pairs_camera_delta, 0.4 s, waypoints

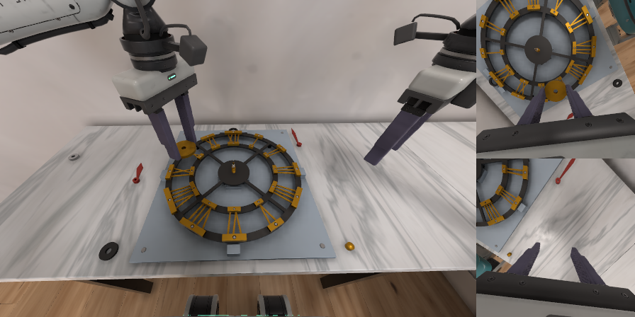R 319 -18 347, 0 70 72, 85 -37 36, 77. L -127 -30 365, 0 70 72, -39 66 -64, 51. Base. Head 0 46. Camera 353, 0 -70 -72

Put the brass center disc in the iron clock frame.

R: position x=+0 y=+0 z=+0 rotation rx=+0.0 ry=-0.1 rz=+0.0 | L: position x=+115 y=+19 z=+8 rotation rx=-0.1 ry=+0.7 rz=+0.6 grip=-11 | base forward=+0 left=+0 turn_left=+0.0 | head pan=-0.1 tilt=+0.0
